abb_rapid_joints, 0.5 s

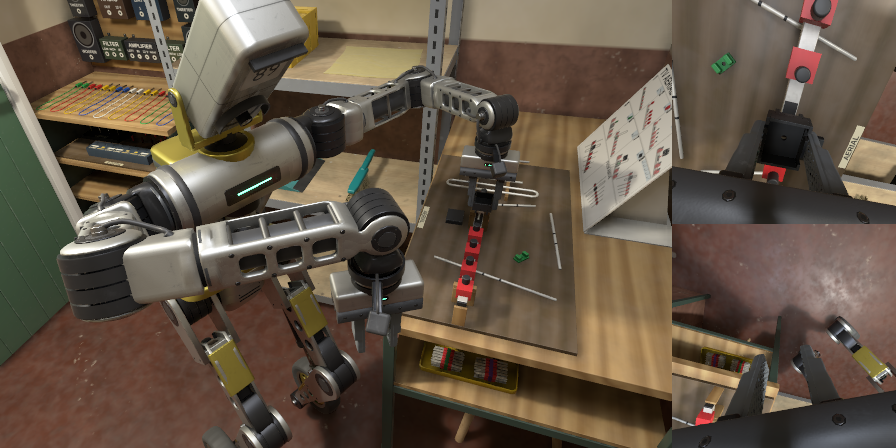R joints 116 19 -102 85 -65 89 96, 455 -50 1011, 0 0 -100, -54 -84 0, 35. L joints 90 92 -79 115 -86 100 -39, 328 428 937, 1 1 -100, -89 -46 -1, 40. Torso joints 337. Base. Camera 743 -359 1547, -60 52 -61, 68 73 -5
T_ROB_R: MoveAbsJ [116.4,18.8,-102.3,85.1,-64.9,89.2,95.9], vmax, fine, tool0;
T_ROB_R: g_MoveTo 34.7;
T_ROB_L: MoveAbsJ [89.9,92.1,-79.1,115.0,-85.8,99.7,-39.3], vmax, fine, tool0;
T_ROB_L: g_MoveTo 39.5;
Set_torso [337.0];
Set_base [0.0,0.0,0.0];

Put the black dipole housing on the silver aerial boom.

T_ROB_R: MoveAbsJ [116.4,18.8,-102.3,85.1,-64.9,89.1,96.0], vmax, fine, tool0;
T_ROB_L: MoveAbsJ [89.2,93.0,-79.6,115.2,-85.1,98.0,-40.3], vmax, fine, tool0;
T_ROB_L: g_MoveTo 29.5;
